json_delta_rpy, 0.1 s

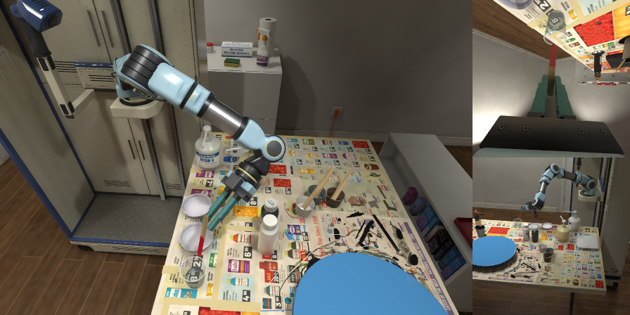R 521 -682 201, -58 -64 -50, 73 -68 2, 13. Camera 607 -1076 764, -4 75 -66, 100 6 1

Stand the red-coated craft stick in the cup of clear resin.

{"arm": {"position": {"x": -1.8, "y": -3.5, "z": -2.0}, "rotation": {"roll": 0.3, "pitch": 0.8, "yaw": 0.3}, "grip": 0.00}}
